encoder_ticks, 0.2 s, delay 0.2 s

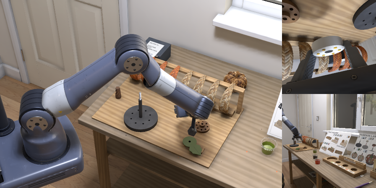R joints 18 62 70 50 66 53, 598 -11 865, 13 69 -71, -98 17 0, 55. Torso joints 521. Base. Camera -55 -1100 2115, 29 67 -68, 91 -41 -2
2253,2755,2849,2617,2797,2647,55,521,0,0,2048

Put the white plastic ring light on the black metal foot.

2189,2574,3092,2672,2729,2625,45,521,0,0,2048
